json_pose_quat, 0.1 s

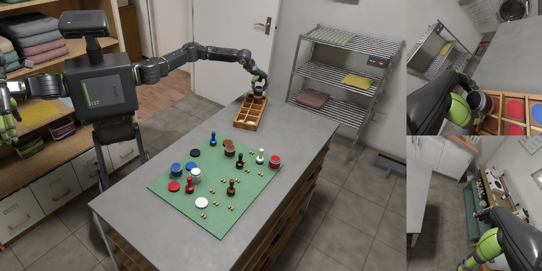R 410 -270 381, 0 0 -100, 100 0 0, 96, tips 15 -12 123, 21 106 124, 4 106 125, -13 107 122, -28 104 102. L 51 825 135, 0 -1 -100, -6 -100 1, 43, tips 15 -18 124, 24 -76 125, 6 -76 125, -10 -43 56, -22 -42 51. Base. Camera 1272 53 908, -74 26 -62, 34 94 0
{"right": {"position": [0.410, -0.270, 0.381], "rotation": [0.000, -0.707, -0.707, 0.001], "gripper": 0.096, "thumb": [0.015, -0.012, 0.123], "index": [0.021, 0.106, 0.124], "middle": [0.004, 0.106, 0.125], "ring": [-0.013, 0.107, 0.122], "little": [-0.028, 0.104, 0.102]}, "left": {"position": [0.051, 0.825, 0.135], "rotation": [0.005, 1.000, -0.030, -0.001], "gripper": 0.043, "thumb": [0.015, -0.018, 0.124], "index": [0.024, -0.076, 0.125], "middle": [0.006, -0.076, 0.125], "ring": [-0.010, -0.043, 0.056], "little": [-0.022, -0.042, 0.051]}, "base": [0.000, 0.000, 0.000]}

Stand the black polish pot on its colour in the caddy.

{"right": {"position": [0.409, -0.270, 0.381], "rotation": [0.001, -0.707, -0.707, 0.001]}, "left": {"position": [0.022, 0.857, 0.126], "rotation": [0.001, 1.000, 0.030, 0.000], "gripper": 0.028, "thumb": [0.017, -0.052, 0.114], "index": [0.022, -0.058, 0.121], "middle": [0.005, -0.058, 0.120], "ring": [-0.010, -0.042, 0.056], "little": [-0.021, -0.041, 0.051]}}
